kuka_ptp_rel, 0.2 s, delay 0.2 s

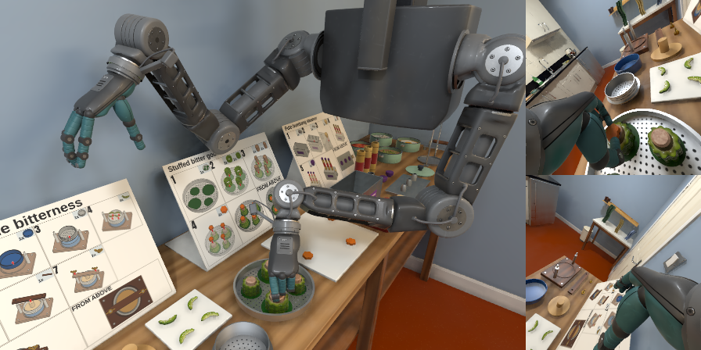R joints 45 20 -11 100 21 -104 14, 621 -265 1224, 0 0 -100, 100 0 0, 96, tips 15 -12 123, 21 106 124, 4 106 125, -13 107 122. L joints 11 -2 -55 91 -31 -97 85, 418 -28 882, 2 1 -100, -82 -57 -3, 13, tips 17 -27 107, 17 -65 108, 6 -45 65, -10 -42 58. Torso joints 494. Camera 888 315 1427, -71 -58 -40, -63 77 0

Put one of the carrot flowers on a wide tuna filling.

L: PTP_REL {A1 1.00, A2 0.68, A3 -1.11, A4 -0.15, A5 1.33, A6 -0.45, A7 1.07}
L: GRIP(13.9)
L: SET_thumb({thumb_x 0.1, thumb_y 3.9, thumb_z 1.5})
L: SET_index({index_x -1.0, index_y -5.0, index_z 1.0})
L: SET_middle({middle_x 0.0, middle_y 0.0, middle_z -1.8})
